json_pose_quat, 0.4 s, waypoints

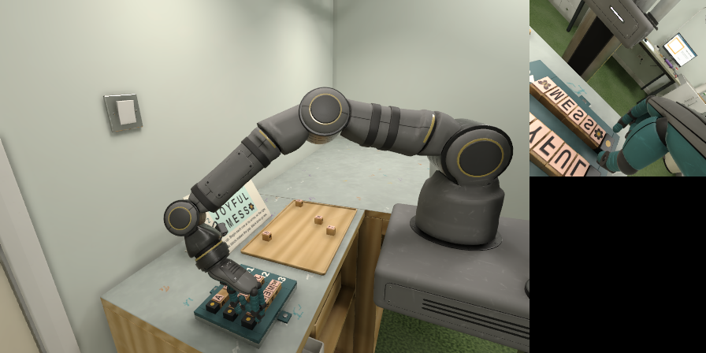R 383 266 47, -2 -1 -100, -100 4 2, 19, tips 12 18 104, 13 62 105, 5 37 61. Base. Camera 126 595 452, 49 -81 -31, -87 -49 -7
{"arm": {"position": [0.383, 0.266, 0.047], "rotation": [0.011, 0.694, -0.720, -0.005], "gripper": 0.019, "thumb": [0.012, 0.018, 0.104], "index": [0.013, 0.062, 0.105], "middle": [0.005, 0.037, 0.061]}, "base": [0.000, 0.000, 0.000]}

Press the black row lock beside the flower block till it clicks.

{"arm": {"position": [0.383, 0.266, 0.061], "rotation": [0.008, 0.462, -0.887, -0.006], "thumb": [0.013, 0.018, 0.104], "middle": [0.005, 0.037, 0.062]}}
